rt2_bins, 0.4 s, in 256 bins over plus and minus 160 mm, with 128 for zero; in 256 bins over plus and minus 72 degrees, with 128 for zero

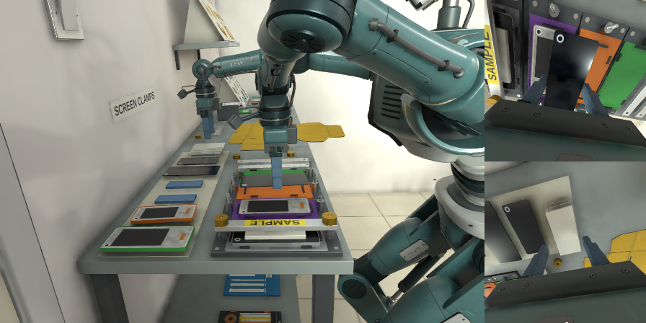R 644 -221 77, -1 0 -100, 17 -99 0, 66. L 365 122 69, -1 -1 -100, 17 -99 1, 66. Base. Camera 264 775 343, 25 -91 -34, -97 -24 -7

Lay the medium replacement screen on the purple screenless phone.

0 128 126 110 128 128 130 103 123 157 115 129 127 127 116 128 128 128
